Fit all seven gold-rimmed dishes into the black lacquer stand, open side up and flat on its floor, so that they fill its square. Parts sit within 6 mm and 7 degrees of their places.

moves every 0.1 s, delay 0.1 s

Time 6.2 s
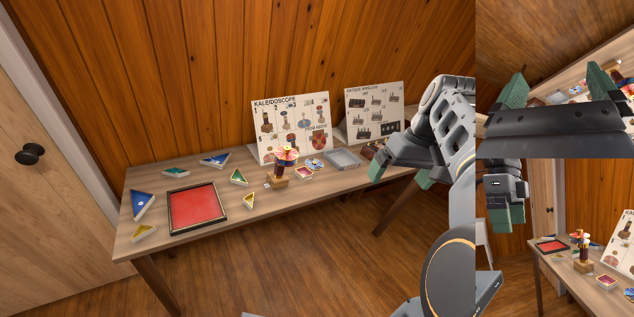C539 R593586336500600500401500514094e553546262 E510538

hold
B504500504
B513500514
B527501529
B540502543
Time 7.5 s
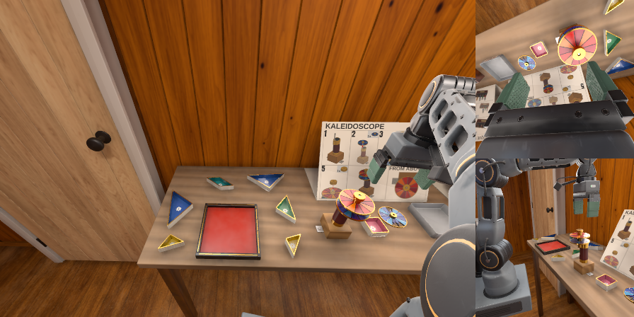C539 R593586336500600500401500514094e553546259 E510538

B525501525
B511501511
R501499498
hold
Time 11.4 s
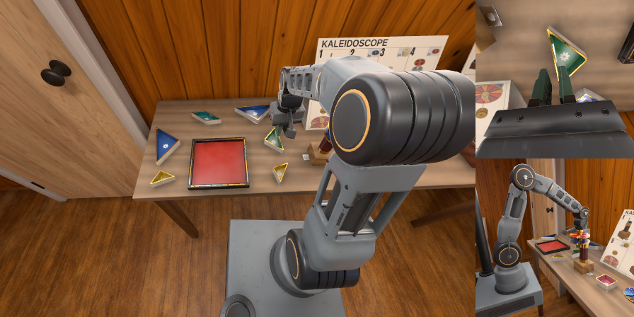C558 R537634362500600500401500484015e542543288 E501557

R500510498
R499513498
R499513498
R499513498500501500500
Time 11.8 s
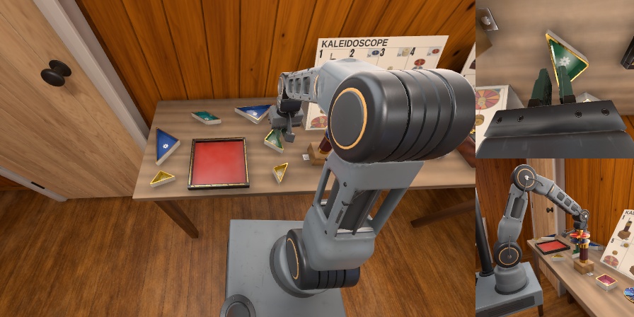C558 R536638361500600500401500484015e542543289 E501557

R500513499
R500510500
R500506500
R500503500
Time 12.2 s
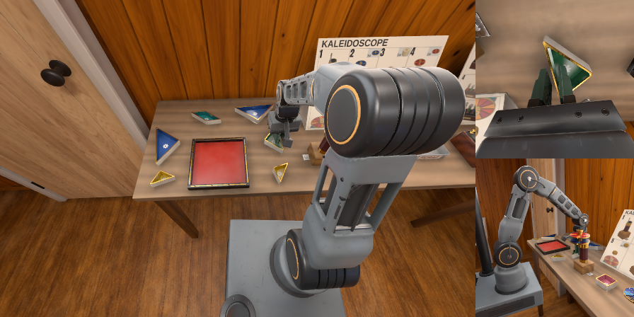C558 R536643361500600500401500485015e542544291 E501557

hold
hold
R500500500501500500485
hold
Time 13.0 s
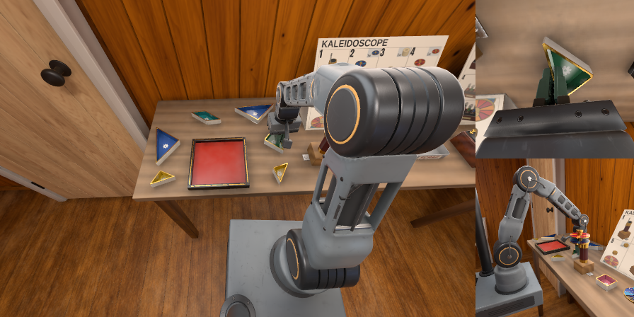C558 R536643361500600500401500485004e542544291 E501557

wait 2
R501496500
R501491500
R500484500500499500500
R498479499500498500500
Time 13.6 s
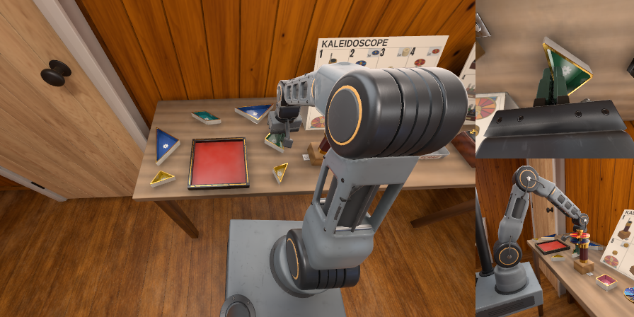C558 R536642361500600500401500485003e542544290 E501557

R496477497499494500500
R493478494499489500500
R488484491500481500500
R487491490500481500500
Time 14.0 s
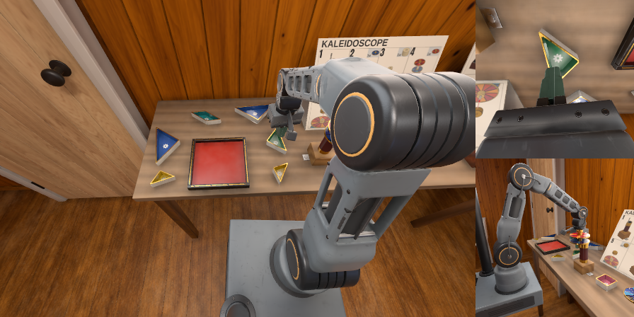C558 R535632360500600500403500476000e542542285 E501557

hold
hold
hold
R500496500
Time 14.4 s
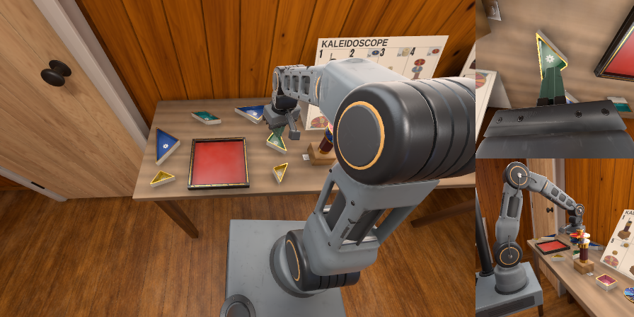C558 R532630357500600500408501460000e542541282 E501557

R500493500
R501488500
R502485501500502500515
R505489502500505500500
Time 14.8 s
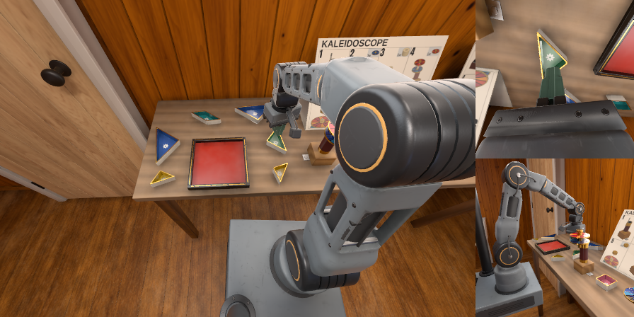C558 R532627357500600500408500460000e542541281 E501557

R508497504500508500500
R512508505500510500500
R513517505500512500500
R510521504500510500500
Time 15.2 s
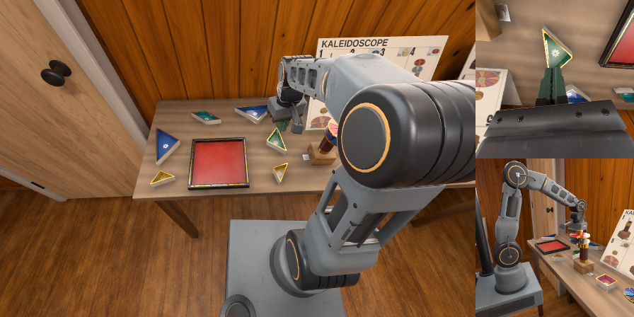C558 R535626359500600500405500470005e542541281 E501557

R507519503500506500500
R504514502500503500500
R501508501
R500503500
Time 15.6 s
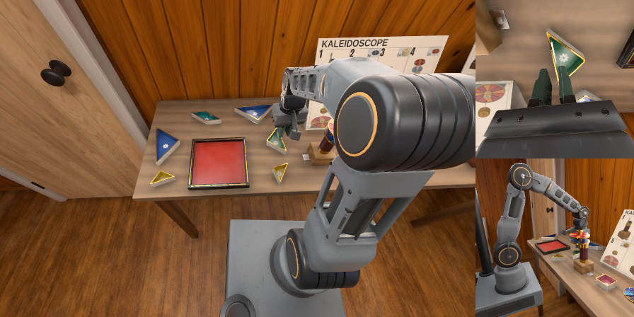C558 R538634360500600500402500480015e543542286 E501557

hold
R500500500
hold
R500501500
R500506500
R500512500
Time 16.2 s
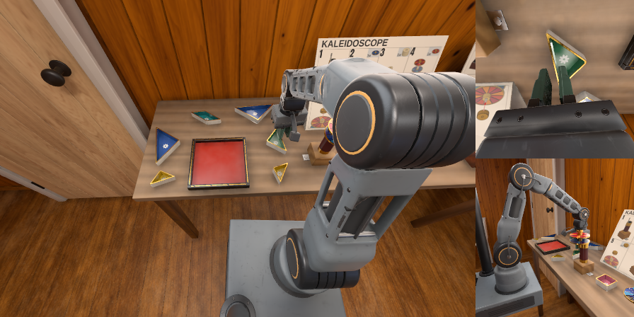C558 R538635360500600500402500480015e543542286 E501557

R499516500
R500517499
R500514499
R500509500
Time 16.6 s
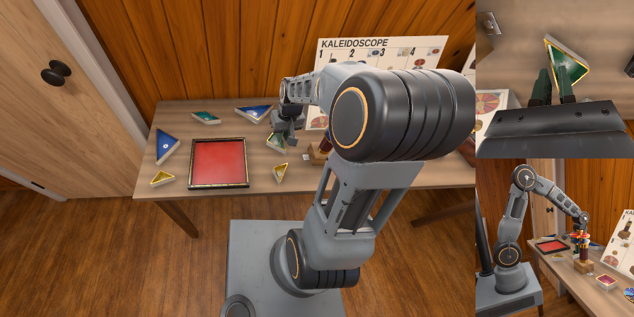C558 R538641360500600500402500480015e543544289 E501557

R500504500
R500501500
hold
R500500500500500500485
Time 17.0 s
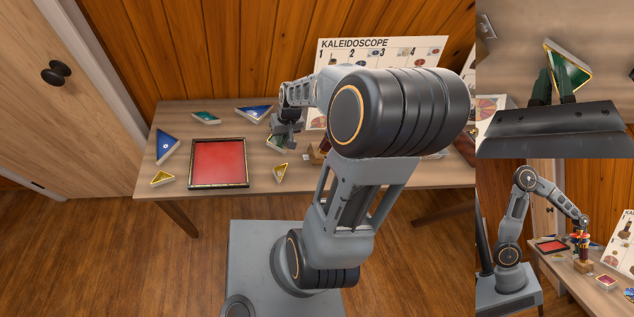C558 R538643360500600500402500480015e543544291 E501557

hold
hold
hold
hold
hold
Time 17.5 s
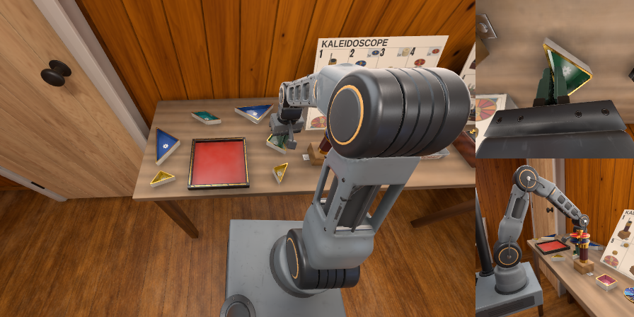C558 R538643360500600500402500480004e543544291 E501557

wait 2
R500496501
R500492500
R500485500
R499479499500498500500
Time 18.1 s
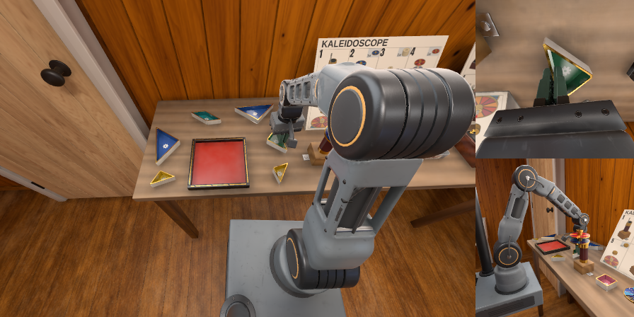C558 R538641360500600500402500480003e543544290 E501557

R496477497500494500500
R492478495500490500500
R487483491500482500500
R483489487500475500500
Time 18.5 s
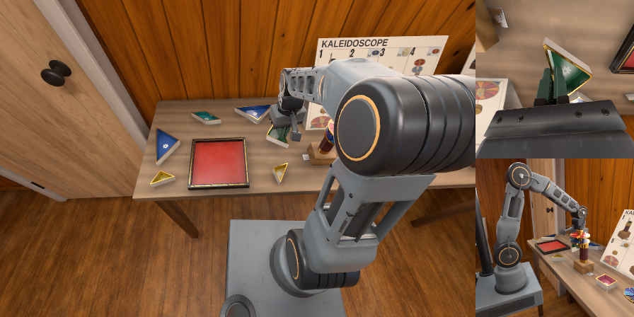C558 R536632358500600500405500469003e543542284 E501557

R479495485500469501500
R476498484499466501500
R475500482499464500500
R475500482500464500500
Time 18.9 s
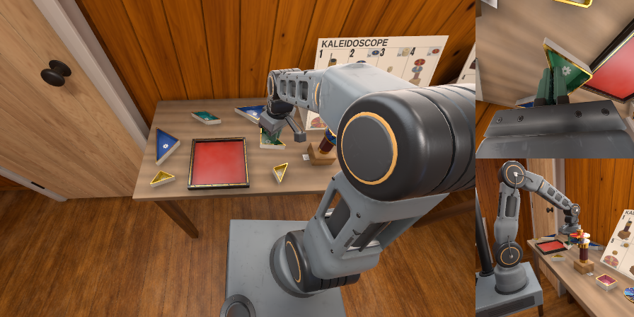C558 R526630351500600500429500429003e541540278 E501557

R475500482500464500500
R475500482500463500500
R475500482499463501500
R476500482499464501500
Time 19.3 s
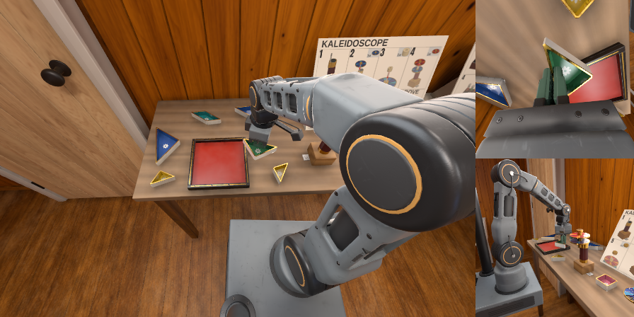C558 R516630343501600501477501403003e541540273 E501557

R475500483500464500500
R475500482500464500500
R475500482499464500500
R476501483499465501500
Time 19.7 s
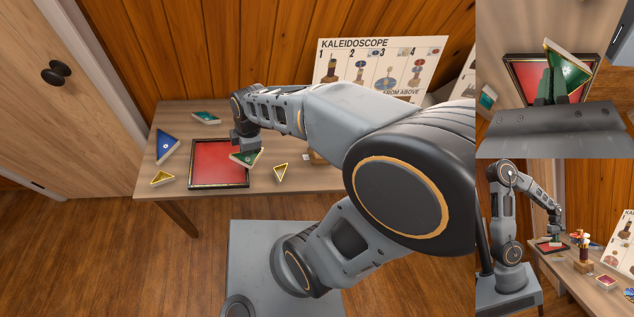C558 R505630335500600500531500405003e541539269 E501557

R478503485500468501500
R482505487500473500500
R487507490500480500500
R491508494500487500500
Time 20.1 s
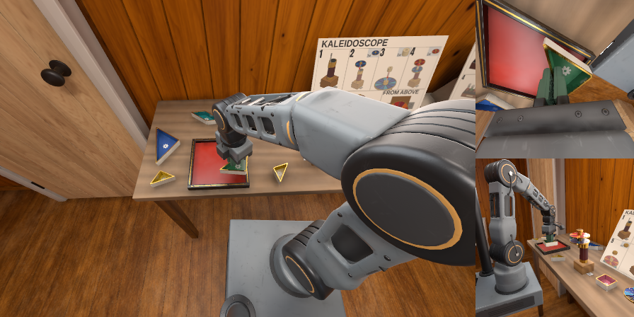C558 R496632328500600500569500428003e540539269 E501557

R495507497499493500500
R498505499
R500503500
hold
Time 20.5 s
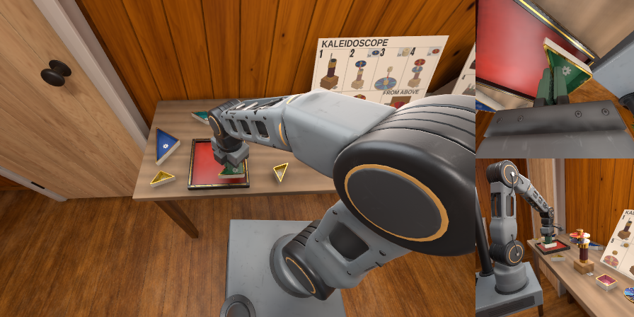C558 R495634327500600500576499434003e539539270 E501557

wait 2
R501500499
R501502498
R502504498
R502505498
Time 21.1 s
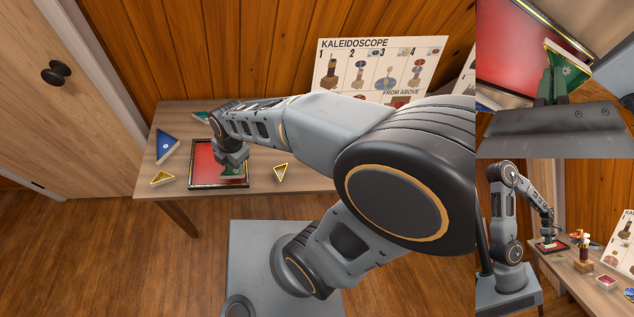C558 R495635327500600500575500434003e539539270 E501557

R502505498
R501505499
R500505499
R500505500
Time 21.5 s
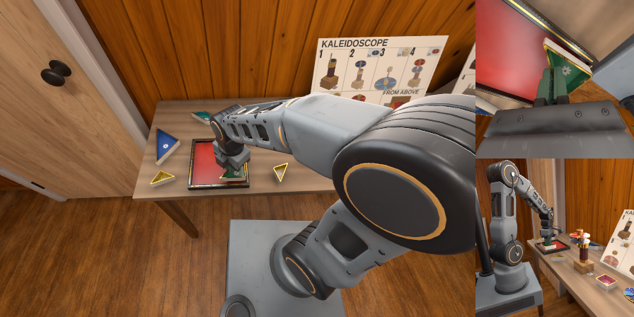C558 R496637326500600500575500434003e538539270 E501557

R500505500
R500506500
R500506500
R500505500
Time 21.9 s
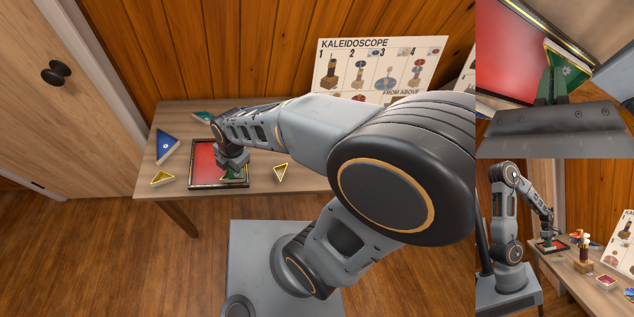C558 R496640326500600500575500434003e537540272 E501557

hold
hold
R500501500500500501510
R500501500500500501509
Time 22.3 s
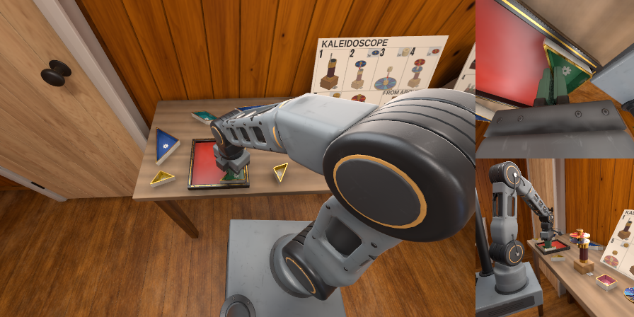C558 R496641326500600500575500434003e537540272 E501557

R500501500500500500500
hold
hold
hold
R500496500
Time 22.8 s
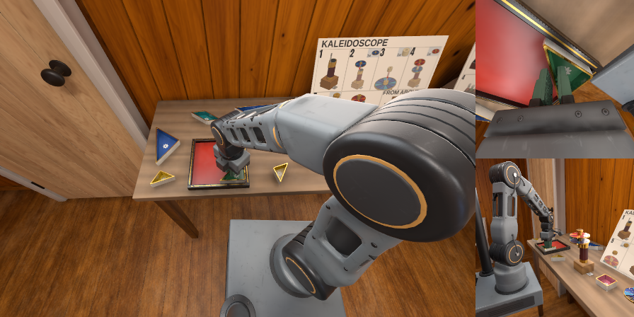C558 R496641326500600500575500434012e537540272 E501557

R500492500500500500540
R502487500500500500540
R504483500500499500540
R511481500500498500540
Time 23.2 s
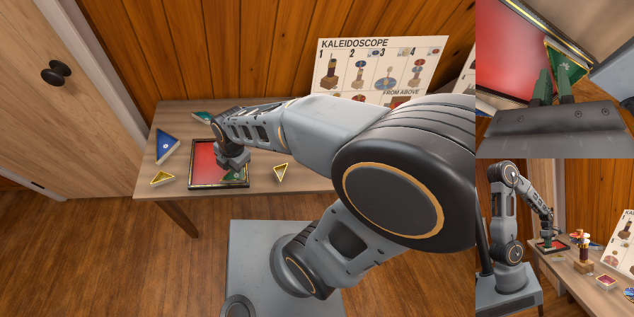C558 R496637326500600500575500434016e538539270 E501557

R520481500500496500534
R533486501500492500500
R543491501500490500500
R550496501500489500500
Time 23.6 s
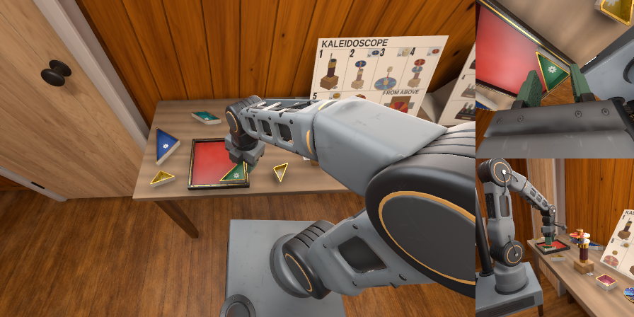C558 R507630327500600500581501441051e544539263 E501557

R551499501500488500500
R547503501499489499500
R539506500499491499500
R527508500500494499500
